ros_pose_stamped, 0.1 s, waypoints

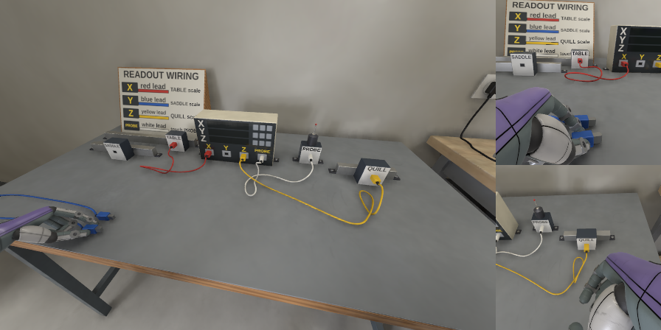R 439 -281 253, -25 56 -79, 88 -21 -43, 15, tips 17 26 107, 17 68 108, 6 44 75, -10 40 66. L 370 439 11, 28 -55 -79, -95 -26 -16, 0, tips 22 -53 121, 22 -76 128, 5 -40 64, -10 -38 58. Base. Camera 205 16 382, 80 15 -58, 19 -98 0
right_pose: {position: {x: 0.4389, y: -0.2807, z: 0.2530}, orientation: {x: -0.775, y: -0.544, z: -0.060, w: 0.317}}
right_gripper: {position: 0.0154}
right_thumb: {thumb_x: 0.0172, thumb_y: 0.0256, thumb_z: 0.1067}
right_index: {index_x: 0.0173, index_y: 0.0683, index_z: 0.1080}
right_middle: {middle_x: 0.0059, middle_y: 0.0439, middle_z: 0.0746}
right_ring: {ring_x: -0.0100, ring_y: 0.0402, ring_z: 0.0659}
left_pose: {position: {x: 0.3698, y: 0.4387, z: 0.0106}, orientation: {x: 0.735, y: -0.594, z: 0.296, w: 0.134}}
left_gripper: {position: 0.0000}
left_thumb: {thumb_x: 0.0221, thumb_y: -0.0531, thumb_z: 0.1214}
left_index: {index_x: 0.0223, index_y: -0.0764, index_z: 0.1276}
left_middle: {middle_x: 0.0052, middle_y: -0.0405, middle_z: 0.0642}
left_ring: {ring_x: -0.0100, ring_y: -0.0378, ring_z: 0.0582}
base: {forward: 0.0000, left: 0.0000, turn_left: 0.000}

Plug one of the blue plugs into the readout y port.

right_pose: {position: {x: 0.4393, y: -0.2807, z: 0.2538}, orientation: {x: -0.776, y: -0.541, z: -0.061, w: 0.317}}
right_thumb: {thumb_x: 0.0171, thumb_y: 0.0249, thumb_z: 0.1067}
right_index: {index_x: 0.0169, index_y: 0.0688, index_z: 0.1077}
right_middle: {middle_x: 0.0058, middle_y: 0.0441, middle_z: 0.0749}
right_ring: {ring_x: -0.0100, ring_y: 0.0400, ring_z: 0.0651}
left_pose: {position: {x: 0.3698, y: 0.4387, z: 0.0597}, orientation: {x: 0.735, y: -0.594, z: 0.298, w: 0.135}}
left_thumb: {thumb_x: 0.0251, thumb_y: -0.0707, thumb_z: 0.1113}
left_index: {index_x: 0.0205, index_y: -0.0562, index_z: 0.1236}
left_middle: {middle_x: 0.0053, middle_y: -0.0403, middle_z: 0.0644}
left_ring: {ring_x: -0.0100, ring_y: -0.0378, ring_z: 0.0581}
base: {forward: 0.0004, left: -0.0005, turn_left: 0.000}
